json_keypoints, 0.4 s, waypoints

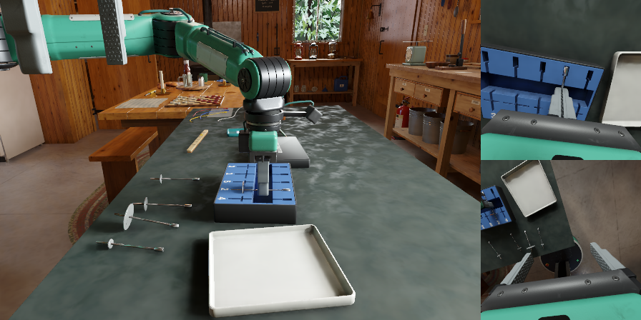R 531 -91 302, 0 0 -100, 0 -100 0, 110. L 671 194 43, -1 1 -100, 8 -100 -1, 2. Camera 731 -383 307, -17 93 -33, 99 17 -3
{"right": {"points": [531.7, -91.2, 421.6, 531.4, -26.3, 301.5, 531.4, -156.3, 301.6]}, "left": {"points": [672.7, 192.9, 162.6, 672.0, 183.1, 42.6, 670.2, 204.5, 42.7]}}

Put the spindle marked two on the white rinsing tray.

{"right": {"points": [531.4, -91.2, 421.6, 531.2, -26.2, 301.6, 531.3, -156.2, 301.6]}, "left": {"points": [674.8, 181.3, 205.9, 674.1, 172.2, 85.9, 672.4, 192.1, 86.0]}}
